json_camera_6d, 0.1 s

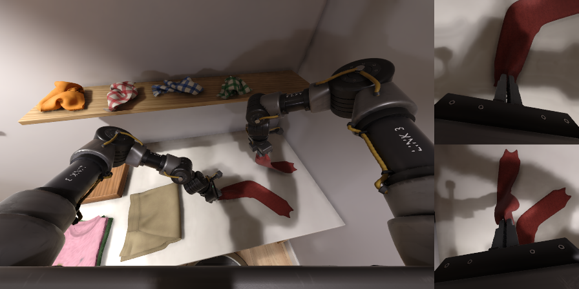R 209 44 700, 26 54 80, 43 68 -60, 4. L 10 249 737, 47 46 75, 32 71 -63, 4. Base. Head 0 48. Camera 1528, 0 -67 -74
{"right": {"position": [0.209, 0.044, 0.700], "rotation": [0.866, -0.498, 0.053, 0.426, 0.677, -0.600], "gripper": 0.004}, "left": {"position": [0.010, 0.249, 0.737], "rotation": [0.823, -0.536, -0.187, 0.318, 0.708, -0.630], "gripper": 0.004}, "base": [0.000, 0.000, 0.000], "head": [-0.001, 0.839]}

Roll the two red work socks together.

{"right": {"position": [0.215, 0.036, 0.678], "rotation": [0.858, -0.513, 0.032, 0.426, 0.675, -0.602], "gripper": 0.000}, "left": {"position": [-0.013, 0.246, 0.741], "rotation": [0.828, -0.524, -0.199, 0.299, 0.713, -0.634], "gripper": 0.006}, "base": [0.000, 0.000, -0.001], "head": [0.001, 0.838]}
